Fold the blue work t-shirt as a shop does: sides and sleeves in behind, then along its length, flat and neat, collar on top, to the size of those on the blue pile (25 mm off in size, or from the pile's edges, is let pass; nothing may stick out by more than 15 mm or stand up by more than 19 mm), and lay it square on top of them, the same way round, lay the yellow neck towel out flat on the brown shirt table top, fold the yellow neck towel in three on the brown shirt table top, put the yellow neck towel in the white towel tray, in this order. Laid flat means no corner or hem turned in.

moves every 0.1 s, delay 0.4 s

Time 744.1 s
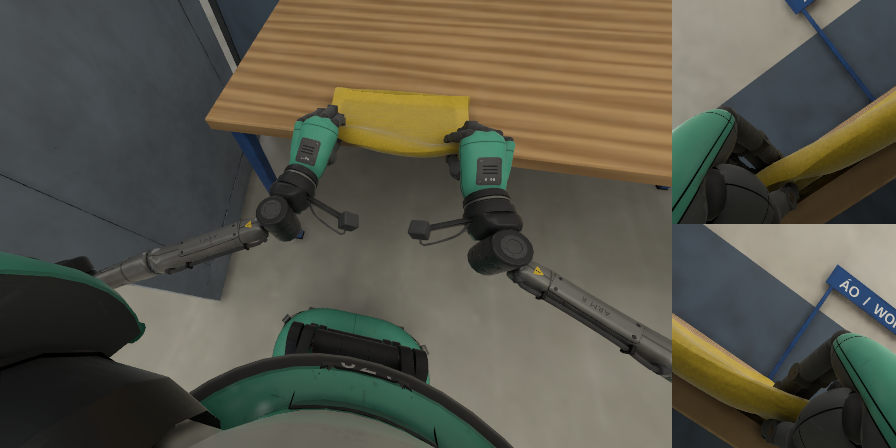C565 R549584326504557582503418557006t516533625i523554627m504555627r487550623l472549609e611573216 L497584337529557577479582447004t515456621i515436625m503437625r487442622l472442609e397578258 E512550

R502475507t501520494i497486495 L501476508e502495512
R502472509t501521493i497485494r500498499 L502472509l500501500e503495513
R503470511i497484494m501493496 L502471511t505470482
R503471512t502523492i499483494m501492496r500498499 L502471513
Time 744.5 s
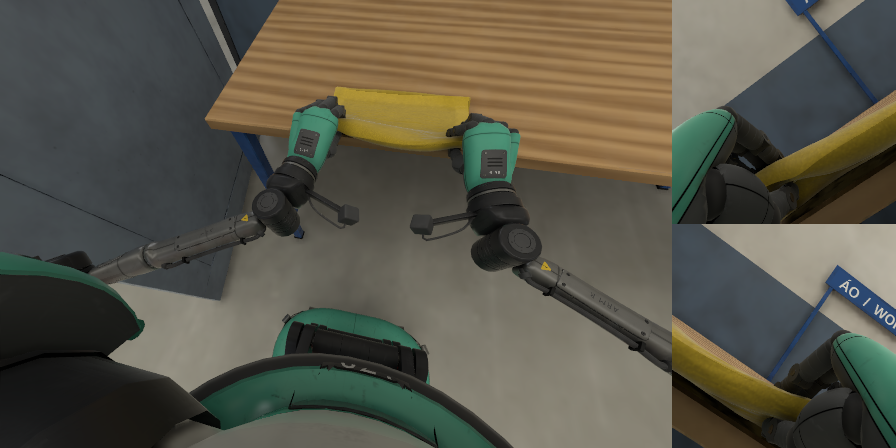C565 R550579327504557582503418557004t516534625i523554627m503553626r488547622l472549609e612571217 L497578338529557577479582447004t515456621i515436626m503438625r487442622l472442609e397576261 E512550

R503472512t502524491i499482493e503492516 L502472513
R503471513t502525490 L502471513
R503471513t501527490i496482493m500491496 L502471513
R503471512t502528489 L502471513
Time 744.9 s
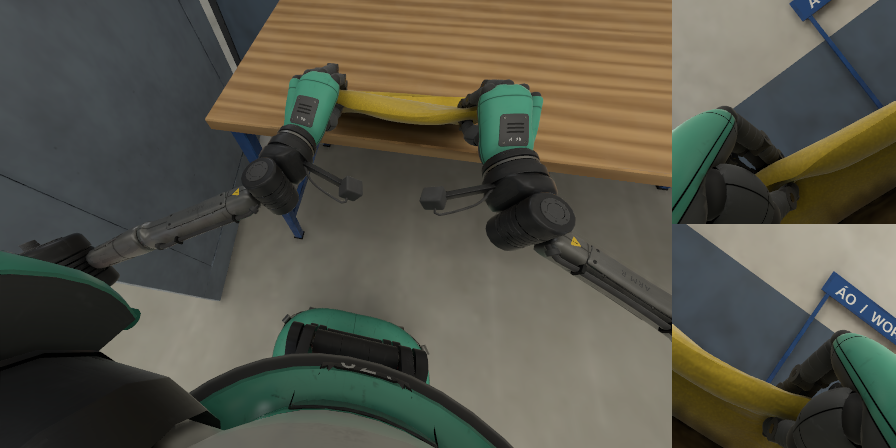C565 R551567332504557582503418557004t516534625i521554627m504553626r488546621l472549609e613569223 L498566343529557577479582446004t516456621i516436626m503438625r487442622l472443609e399575267 E512550

R503471512t502529488i496482492m500490495r501498499 L503471513e508490519
R503471513t501531487i492484493 L503471513
R503471513t502532486i493482492 L502472513
R503471512t503532486i496479491m501490495 L501471512r500503499
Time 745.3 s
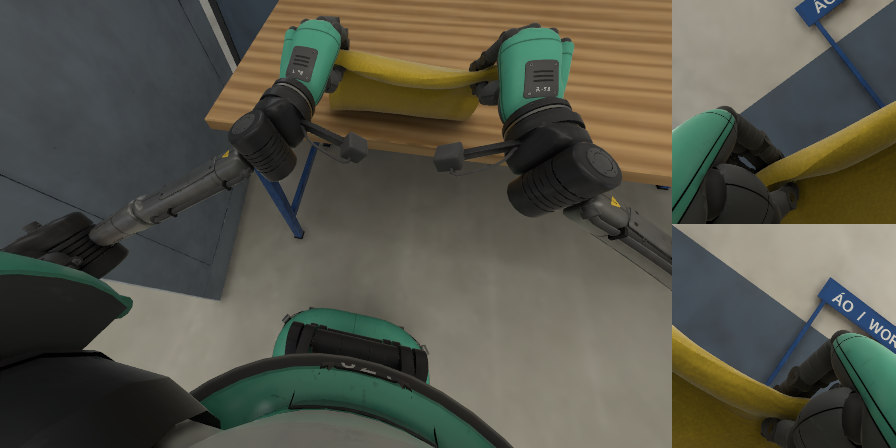C565 R552555338504557582503418557004t517533625i527551626m504553627r488546621l472549609e613566230 L499554348529558576479582446004t516456621i516436626m503438625r487442622l472443609e402572274 E512550

R503470509t504533486e501487516 L501470510
R503470507500500500500t504534485i498478490 L501470508
R502470505t504535484i497478490m502489494 L500470507
R502470505t504536483i497477489 L500469506e507486515
